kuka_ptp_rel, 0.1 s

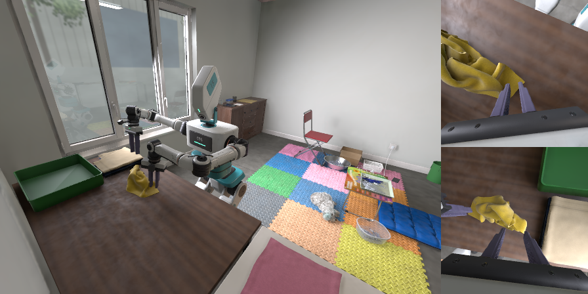R joints 119 70 -92 110 -73 100 -141, 416 -324 943, 15 9 -98, 6 -99 -9, 51. L joints 90 2 -84 84 -94 90 -63, 441 -85 812, 8 -10 -99, -57 81 -13, 23. Torso joints 208. Base. Camera 879 780 1478, -70 -58 -41, -65 76 3

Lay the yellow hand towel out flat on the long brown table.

L: PTP_REL {A1 0.07, A2 0.13, A3 0.03, A4 0.33, A5 -0.07, A6 -0.01, A7 0.20}
L: GRIP(19.6)
